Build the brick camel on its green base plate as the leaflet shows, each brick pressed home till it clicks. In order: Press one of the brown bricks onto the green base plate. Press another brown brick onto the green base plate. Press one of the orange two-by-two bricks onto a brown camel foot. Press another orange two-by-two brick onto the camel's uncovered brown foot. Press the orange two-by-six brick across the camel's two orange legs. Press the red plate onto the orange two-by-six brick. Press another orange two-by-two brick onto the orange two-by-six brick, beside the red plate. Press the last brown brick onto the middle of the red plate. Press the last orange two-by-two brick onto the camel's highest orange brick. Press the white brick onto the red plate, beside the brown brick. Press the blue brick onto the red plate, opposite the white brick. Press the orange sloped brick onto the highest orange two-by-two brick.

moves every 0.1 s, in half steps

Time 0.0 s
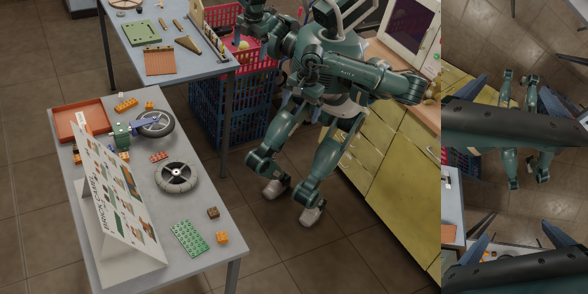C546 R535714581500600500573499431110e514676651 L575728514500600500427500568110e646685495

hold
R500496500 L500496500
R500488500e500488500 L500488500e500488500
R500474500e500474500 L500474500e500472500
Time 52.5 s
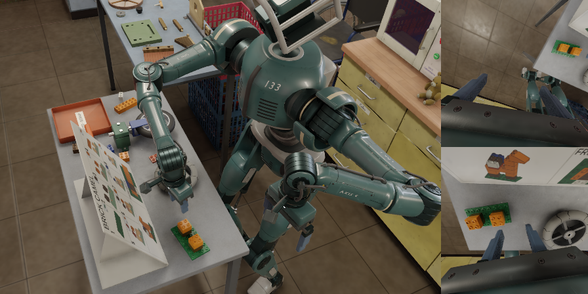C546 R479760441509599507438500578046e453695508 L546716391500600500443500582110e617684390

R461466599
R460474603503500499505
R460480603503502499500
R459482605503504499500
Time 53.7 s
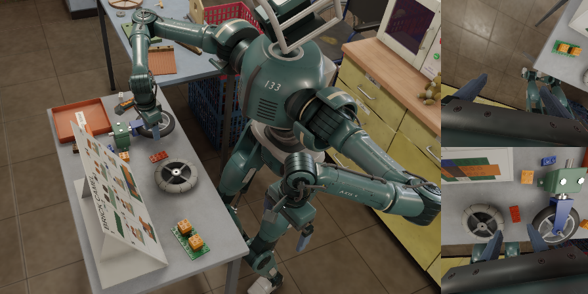C546 R453750507509599506444501583051e443688578 L546716391500600500443500582110e617684390

R455510603501502503500
R453512603501502503500
R452516600499502502500
R450520600499500504500
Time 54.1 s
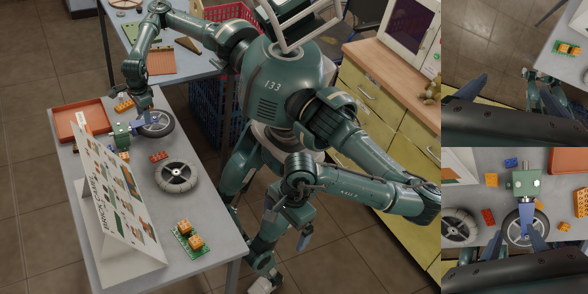C546 R442753531508600505445501583051e454690599 L546716391500600500443500582110e617684390

R451524598499496504500
R449526597499492504500
R449530595499490504500
R447534595498490506500
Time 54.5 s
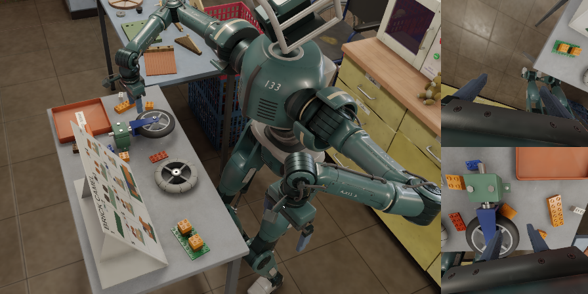C546 R431759552505600503440500580051e466690612 L546716391500600500443500582110e617684390

R448538593496488505500
R449540591496486505500
R450540585496484505500
R455538576499486504500
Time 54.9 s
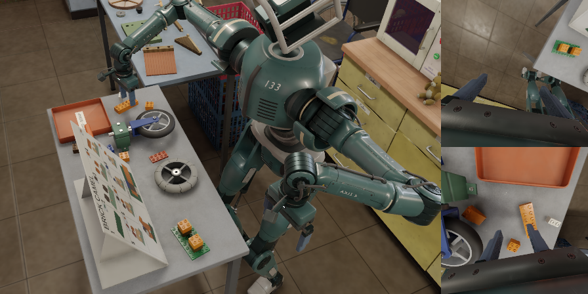C546 R422767569502600501434501575051e473690617 L546716391500600500443500582110e617684390

R468532555499490504500
R482524530499492502500
R491512514499496502500
hold
